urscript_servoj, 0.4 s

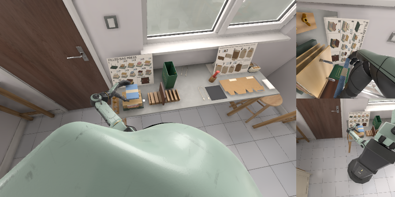R joints -79 22 71 -68 -88 17, 406 459 907, 58 -64 -49, 76 65 5, 115, tips 20 -20 142, 28 136 142, 5 129 146, -17 129 144. Torso joints 697. Base. Head 34 60. Camera 85 38 1661, 42 28 -86, 56 -83 0
servoj([-1.3721, 0.3824, 1.2466, -1.1944, -1.5302, 0.2909])
rq_move(0)
set_thumb([0.020, -0.020, 0.142])
set_index([0.028, 0.136, 0.142])
set_middle([0.005, 0.129, 0.146])
set_ring([-0.017, 0.129, 0.144])
set_torso([0.697])
set_base([0.000, 0.000, 0.0000])
set_head([0.5996, 1.0423])

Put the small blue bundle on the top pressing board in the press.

servoj([-1.3981, 0.4161, 1.1431, -1.2160, -1.5358, 0.3476])
set_thumb([0.018, -0.014, 0.144])
set_index([0.028, 0.123, 0.148])
set_base([0.000, 0.000, -0.0004])
